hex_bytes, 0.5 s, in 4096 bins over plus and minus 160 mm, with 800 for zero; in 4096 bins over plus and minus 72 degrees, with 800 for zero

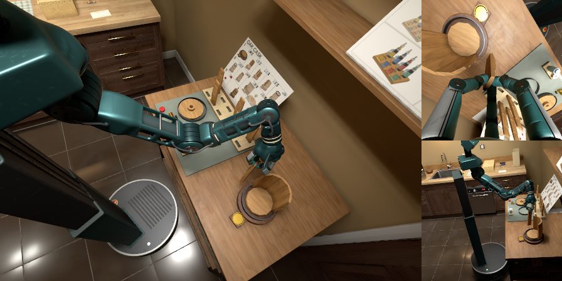R 256 690 308, -7 100 -3, -68 -3 74, 4, tips 0 -16 153, 7 4 150, -7 4 149. Base. Camera 925, 10 86 49, 99 -12 0

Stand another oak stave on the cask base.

8F660E82381279F87BF378008017F380080080D7F37F3800800800800
